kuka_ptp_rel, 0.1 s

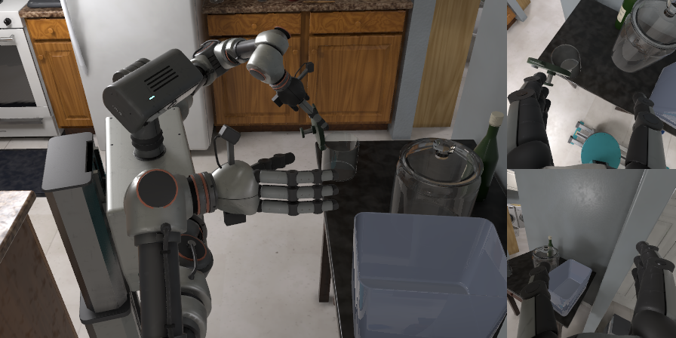R joints 62 98 27 136 -79 82 -58, 283 -331 641, 99 11 -7, 12 -95 28, 126, tips 0 -75 145, 23 74 147, 0 74 147, -23 74 147. L joints 87 61 -57 125 -110 101 -24, 514 291 348, 61 7 -79, 15 -99 3, 126, tips 0 76 145, 23 -74 147, 0 -74 147, -23 -74 147. Torso joints 696. Base. Camera 80 -914 1123, 16 78 -61, 97 -23 -3

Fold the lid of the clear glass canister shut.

R: PTP_REL {A1 0.00, A2 -0.09, A3 -0.03, A4 0.00, A5 -0.06, A6 0.05, A7 -0.02}
L: PTP_REL {A1 -1.45, A2 1.80, A3 -0.49, A4 -0.58, A5 -0.82, A6 -1.15, A7 -0.99}
